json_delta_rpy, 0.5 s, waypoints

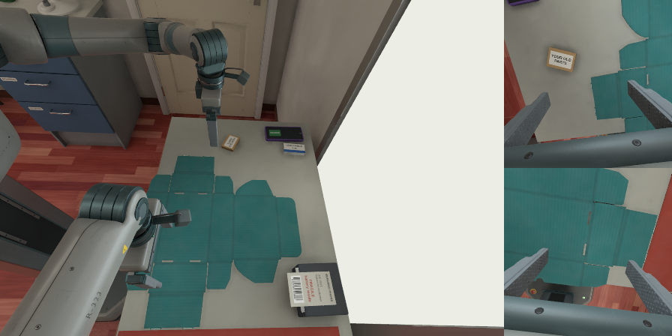R 496 -146 129, 0 0 -100, 0 -100 0, 128. L 601 241 163, 0 0 -100, 0 -100 0, 128. Base. Camera 667 -285 713, 7 55 -83, 100 -2 8

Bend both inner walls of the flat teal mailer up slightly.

{"right": {"position": {"x": 1.4, "y": -0.5, "z": -9.0}}, "left": {"position": {"x": -108.0, "y": -160.9, "z": -41.5}, "rotation": {"roll": -0.2, "pitch": 0.3, "yaw": 0.2}}}
